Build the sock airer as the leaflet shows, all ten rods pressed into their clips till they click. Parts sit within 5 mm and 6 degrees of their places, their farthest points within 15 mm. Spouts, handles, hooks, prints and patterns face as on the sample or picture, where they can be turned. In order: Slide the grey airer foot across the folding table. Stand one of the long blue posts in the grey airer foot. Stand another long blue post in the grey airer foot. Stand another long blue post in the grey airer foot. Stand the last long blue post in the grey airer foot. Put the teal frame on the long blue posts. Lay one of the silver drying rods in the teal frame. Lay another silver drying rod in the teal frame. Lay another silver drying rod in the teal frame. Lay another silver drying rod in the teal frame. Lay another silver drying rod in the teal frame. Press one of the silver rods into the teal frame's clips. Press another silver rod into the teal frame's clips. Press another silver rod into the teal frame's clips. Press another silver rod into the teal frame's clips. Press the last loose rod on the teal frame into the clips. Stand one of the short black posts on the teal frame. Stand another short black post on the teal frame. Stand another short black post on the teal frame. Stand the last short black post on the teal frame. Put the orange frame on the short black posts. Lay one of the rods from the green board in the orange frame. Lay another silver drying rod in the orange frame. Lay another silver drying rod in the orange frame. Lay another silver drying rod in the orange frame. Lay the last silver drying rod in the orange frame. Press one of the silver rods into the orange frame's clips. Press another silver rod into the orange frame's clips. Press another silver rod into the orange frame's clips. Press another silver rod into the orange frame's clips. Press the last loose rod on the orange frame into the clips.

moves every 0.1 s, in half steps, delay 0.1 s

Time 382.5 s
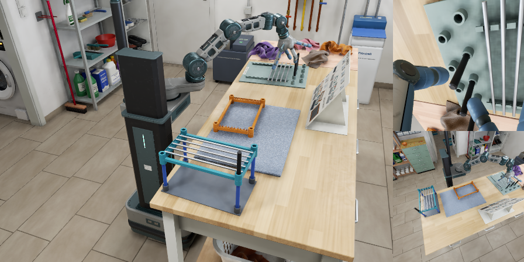C533 R636698741541591512472500596040t500471657i624500638m500530657r376500638e541641710

hold
hold
hold
hold
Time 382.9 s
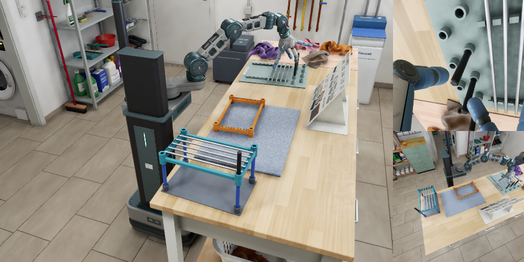C533 R636697741541590512472500596040t500471657i624500638m500530657r376500638e541641710

R508514502t500504500m500496500 B500500500
R516530504t500505500
R520542505t500505500m500496500
R518540505t500505500m500496500
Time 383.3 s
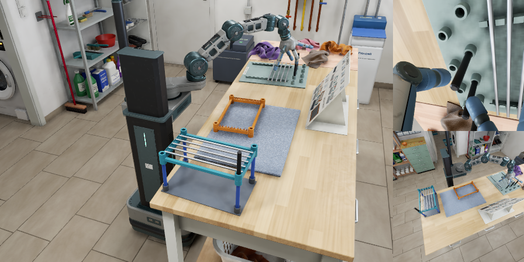C533 R639703741541591512472500596032t500475657i624500638m500526657r376500638e544645711

R512536502t500505500m500496500
R510528503t500505500m500496500
R503518502t500505500m500496500
Rt500505500m500496500
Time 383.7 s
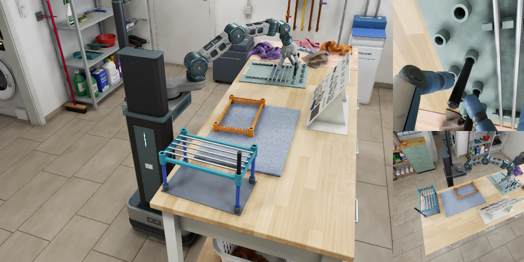C533 R641709742541591512472500596022t500481657i624500638m500522657r376500638e546648712

Rt500505500m500496500
Rt500505500m500496500
Rt500505500m500496500
Rt500505500m500496500
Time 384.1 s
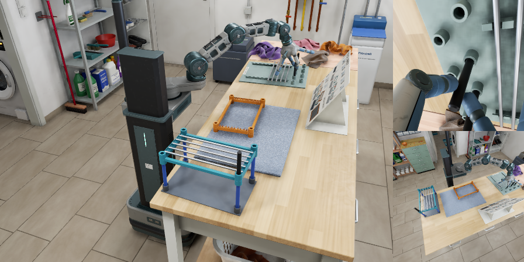C533 R641709742541590512472500596012t500487658i624500638m500518657r376500638e546648712

Rt500505497m500492496
Rt500515490i497500502m500476485r503500502
Rt500524482i494500505m500463472r506500505
R500490500t500526481i493500506m500461469r507500506
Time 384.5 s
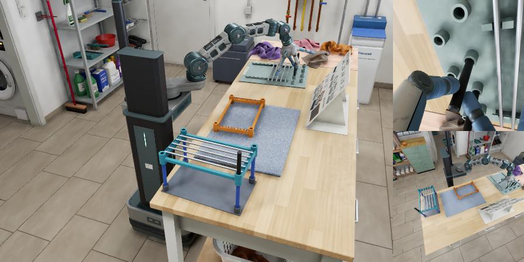C533 R641709742541590512472500596007t500490656i621500641m500516657r379500641e546648712

R500472500t500525482i493500505r507500505
R498458496500502500500i493500505r507500505
R493450492502504501500i493500505r507500505
R480452475502510501500i493500505r507500505
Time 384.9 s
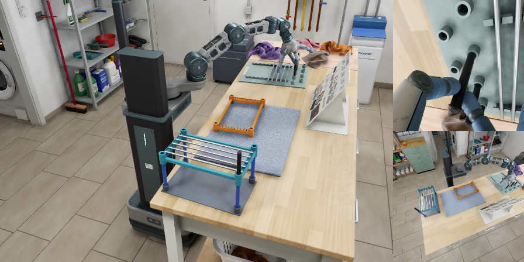C533 R640701741541590512473499596007t500490656i613500647m500516657r387500647e545647712

R461458452503518502500t500524483i493500505r507500505
R442466432503524502500i493500504r507500504
R430472421503526502500i493500504r507500504
R426478416502528504500
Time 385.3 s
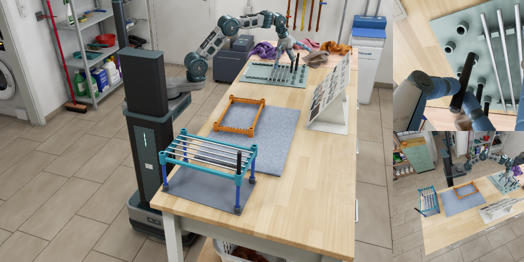C533 R629694729542590508489497599007t500490656i604500653m500516656r396500653e532631704

R426480416504528505500i494500503r506500503
R427480415504528505500e429456450
R428478413502528504500e428464452
R428478413503530502500
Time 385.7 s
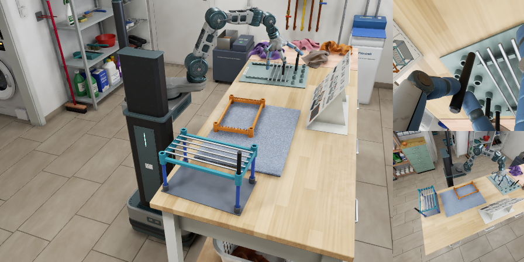C533 R613689711542591502509493599007t500490656i599500655m500516656r401500655e516621695

R427480417503530502500
R426480416501528503500
R427480415501528503500
R427478415501530503500
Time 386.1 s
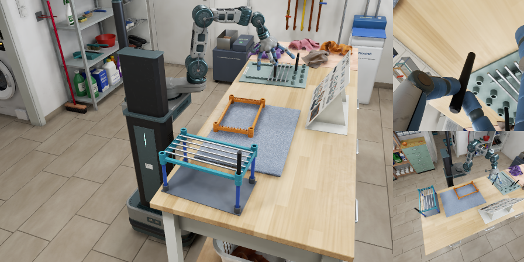C533 R597685694542591496529491595007t500490656i599500655m500516656r401500655e499617688

R429478414501530503500
R428478415501530503500
R429480414501530503500
R427478415501528503500
